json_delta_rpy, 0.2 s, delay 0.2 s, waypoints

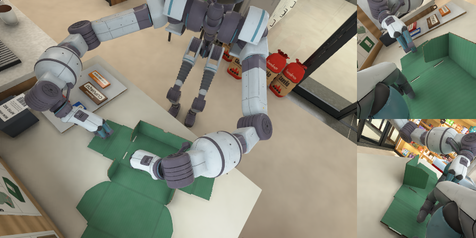R 786 -265 10, 1 19 -98, 3 98 19, 16, tips 23 31 136, 26 81 135, 9 54 93. L 852 -29 22, 1 0 -100, 2 100 0, 49, tips 22 -11 153, 20 -106 154, 9 -54 91. Base. Camera 1017 53 740, -52 -4 -85, -33 93 16

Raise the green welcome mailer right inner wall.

{"right": {"position": {"x": 3.0, "y": 3.7, "z": 9.3}, "rotation": {"roll": 0.1, "pitch": 0.1, "yaw": -0.1}, "grip": 0.11, "thumb": {"thumb_x": 0.1, "thumb_y": 3.3, "thumb_z": -2.1}, "index": {"index_x": 0.0, "index_y": -0.2, "index_z": -0.5}, "middle": {"middle_x": 0.0, "middle_y": -0.1, "middle_z": -0.4}}, "left": {"position": {"x": 1.5, "y": 1.9, "z": -20.2}, "rotation": {"roll": 2.2, "pitch": 0.5, "yaw": -0.1}, "grip": 0.44, "thumb": {"thumb_x": -0.2, "thumb_y": 2.2, "thumb_z": 0.1}, "index": {"index_x": 1.7, "index_y": -1.1, "index_z": 0.2}, "middle": {"middle_x": 0.0, "middle_y": 0.0, "middle_z": -0.1}}, "base": {"forward": 0.1, "left": 0.1, "turn_left": 0.0}}
